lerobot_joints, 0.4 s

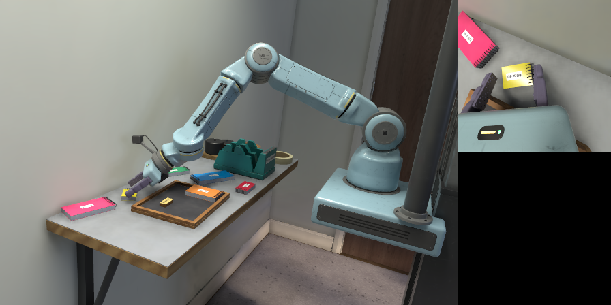R joints -11 64 34 92 -157 31 -65, 656 387 829, 64 44 -63, 57 -82 0, 68. Torso joints 516. Camera 1 1165 1229, 41 -87 -28, -89 -45 9
{"j1.pos": -11.2, "j2.pos": 63.8, "j3.pos": 34.1, "j4.pos": 91.7, "j5.pos": -156.9, "j6.pos": 31.3, "j7.pos": -64.7, "grip.pos": 94, "t1.pos": 515.7}

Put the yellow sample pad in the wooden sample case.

{"j1.pos": -11.3, "j2.pos": 64.8, "j3.pos": 34.0, "j4.pos": 91.3, "j5.pos": -157.6, "j6.pos": 31.7, "j7.pos": -64.6, "grip.pos": 94, "t1.pos": 515.7}
